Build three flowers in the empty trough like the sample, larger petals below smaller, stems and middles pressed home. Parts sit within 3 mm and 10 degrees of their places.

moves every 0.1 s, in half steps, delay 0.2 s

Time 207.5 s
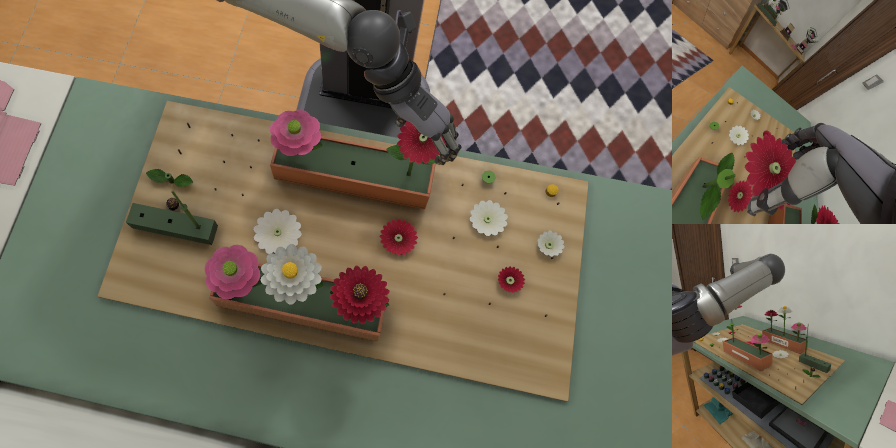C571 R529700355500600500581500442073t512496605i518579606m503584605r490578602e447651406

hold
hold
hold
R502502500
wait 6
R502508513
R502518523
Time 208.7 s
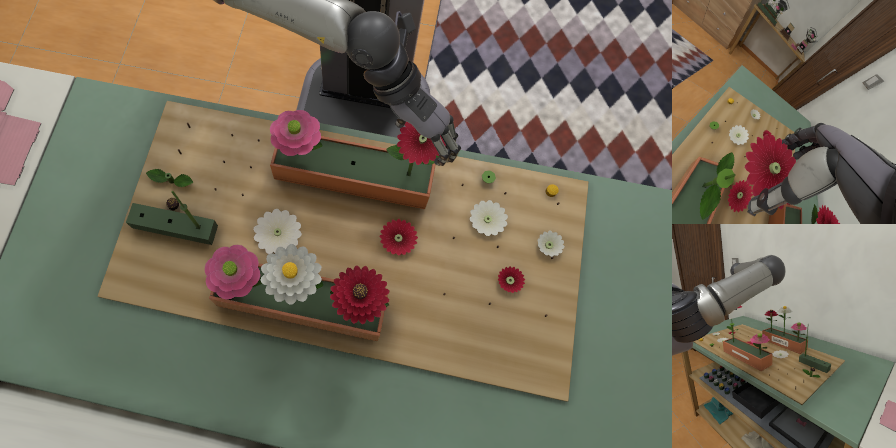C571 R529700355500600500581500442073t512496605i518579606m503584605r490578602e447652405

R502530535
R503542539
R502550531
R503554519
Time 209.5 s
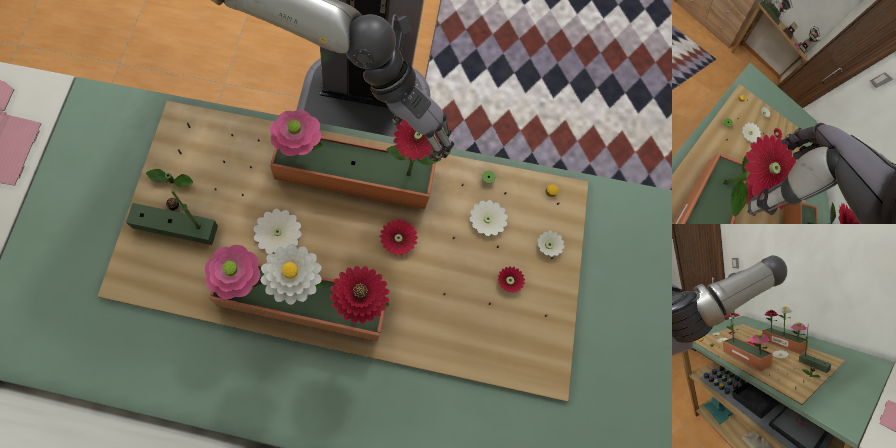C571 R529711362500600500581500442073t512496605i518579606m503584605r490578602e445652406

hold
R501504504
R503502505
R506502503
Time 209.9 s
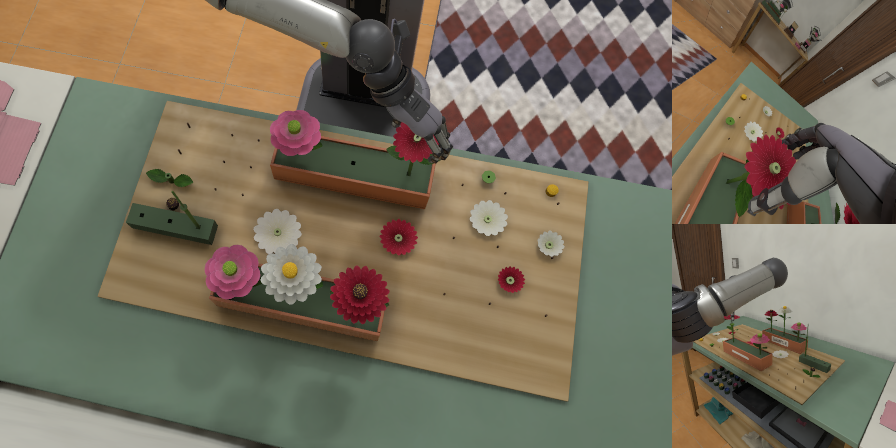C571 R529713362500600500581500442073t512496605i518579606m503584605r490578602e444653405

R506502501
R506502499
R502502498
R500502500
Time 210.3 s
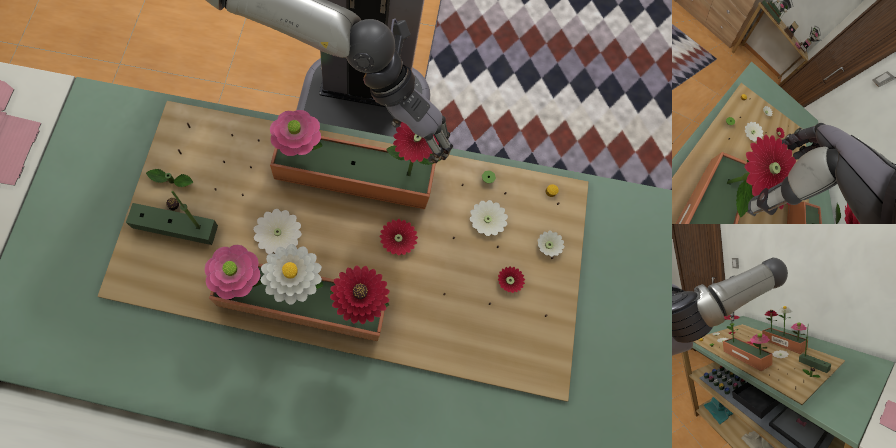C571 R529713362500600500581500442073t512496605i518579606m503584605r490578602e445653405

R502502502
R504504503
R504506503
R504510503
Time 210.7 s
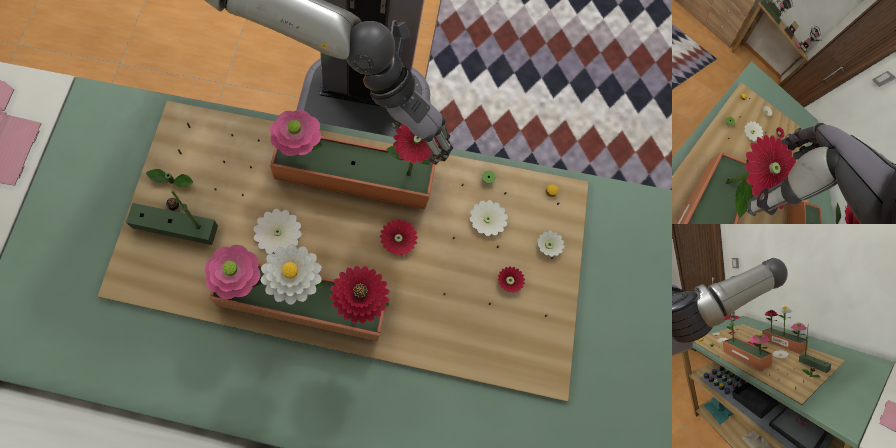C571 R529714362500600500581500442073t512496605i518579606m503584605r490578602e445654405

hold
hold
hold
hold
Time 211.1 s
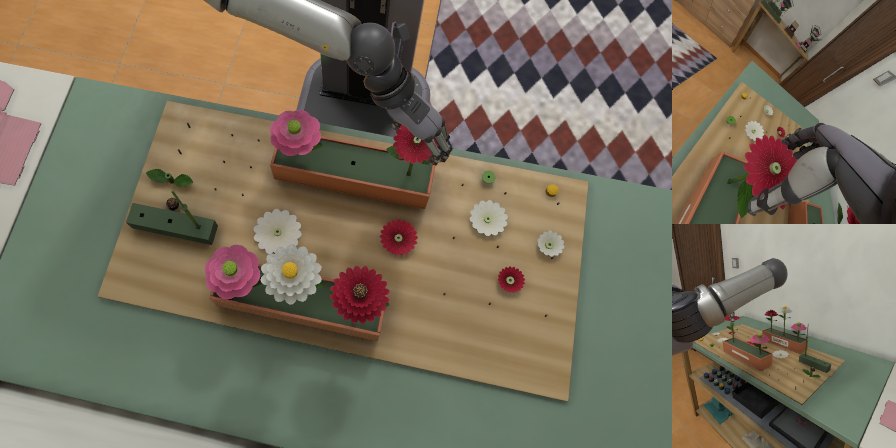C571 R529715362500600500581500442073t512496605i518579606m503584605r490578602e445654405

R502508502
R502518502
R502526502
R504530503
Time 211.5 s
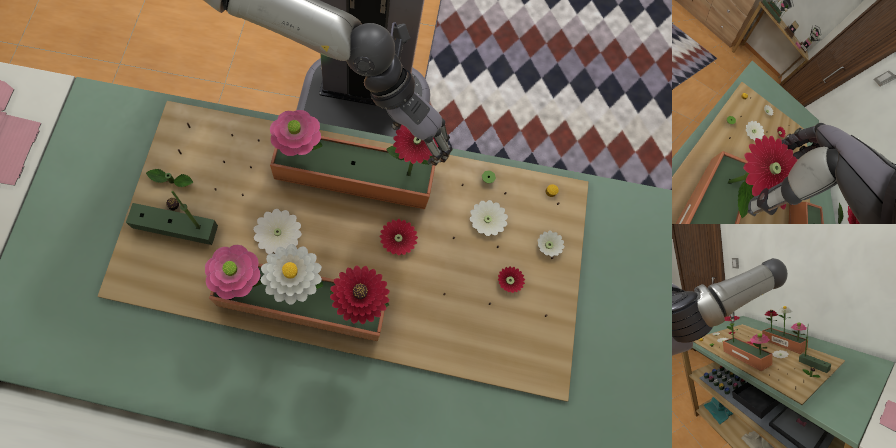C571 R529715362500600500581500442073t512496605i518579606m503584605r490578602e445654405

R504524503
R504516503
hold
hold
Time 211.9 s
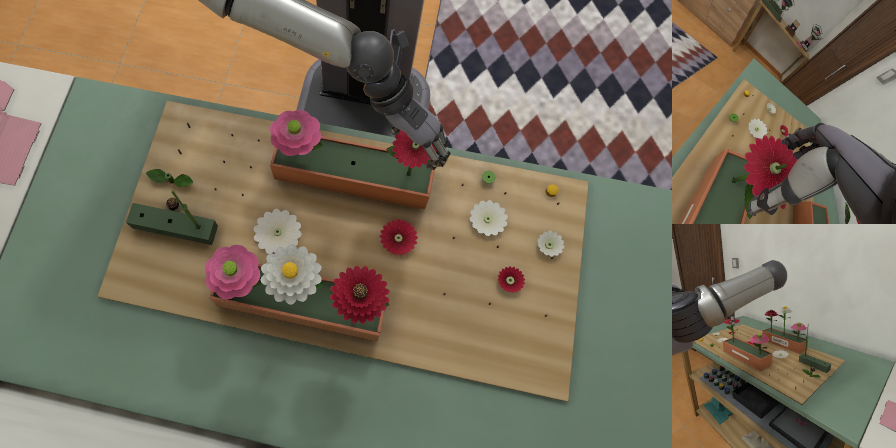C571 R529720362500600500581500442073t512496605i518579606m503584605r490578602e445655404

hold
Ri500498500
Rt500501500i500499500
Rt500499500i500501500m500501500r500501500
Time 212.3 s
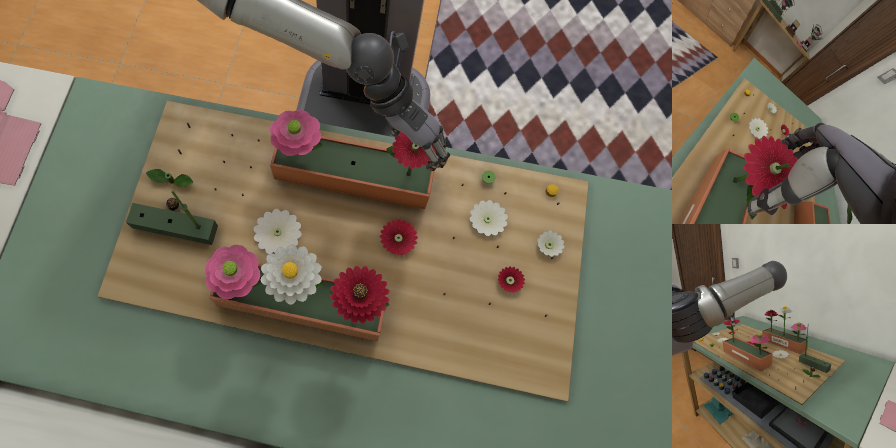C571 R529720362500600500581500442073t512496605i518579606m503584605r490578602e445656404

Rt500498500i500502500m500503500r500503500
Rt500497499i500503500m500504500r500504500
Rt500496499i500504500m500505500r500505500
Rt501489495i500514495m500511495r500517496
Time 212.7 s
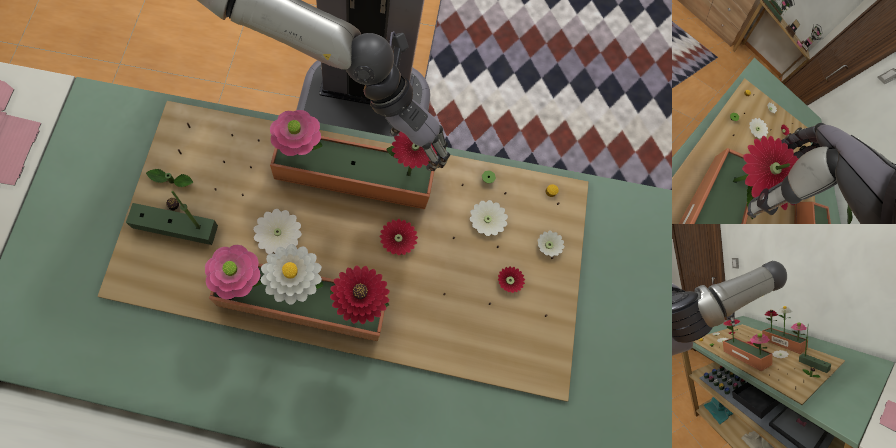C571 R529720362500600500581500442076t512494605i518581606m503585605r490579602e445656404

Rm500509496r500516496
hold
Rt500497498i500504498
R502498502t502498499
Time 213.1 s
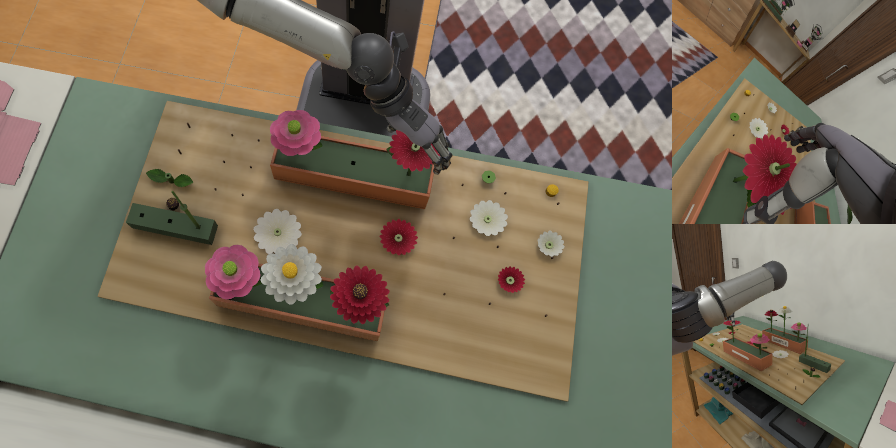C571 R529720362500600500581500442080t513485601i518593602m503596602r490594599e445656404

R502486502
R502472502e485502505
R504454503t498500500
R504444503t498500500
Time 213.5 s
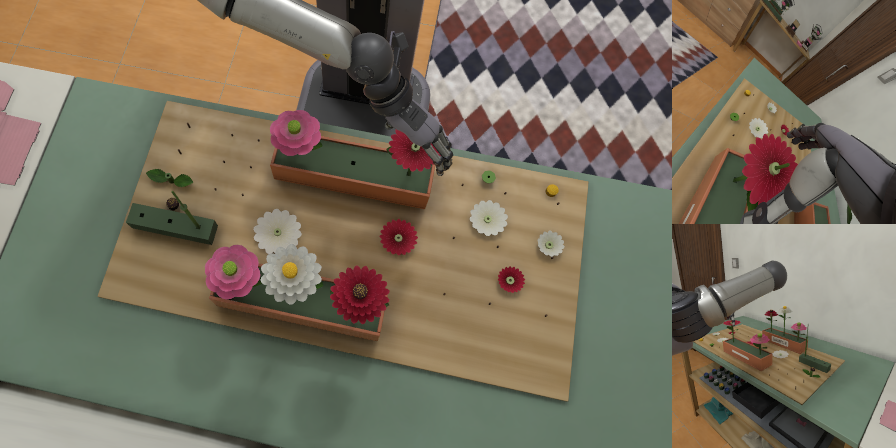C571 R529720362500600500581500442080t514482599i518596600m503597601r490597598e445655404

R504444501
R504452501
R504468501
R502482502
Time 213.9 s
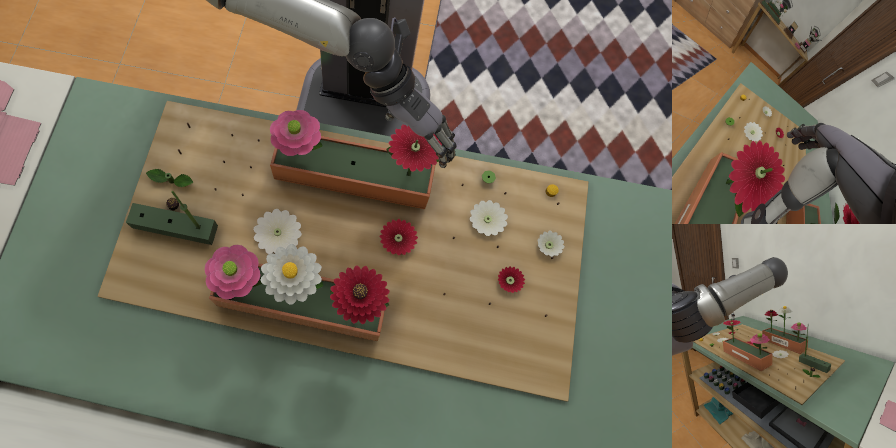C571 R529711362500600500581500442080t513482599i518596600m503597601r490597598e444653406

R502494502
hold
hold
hold
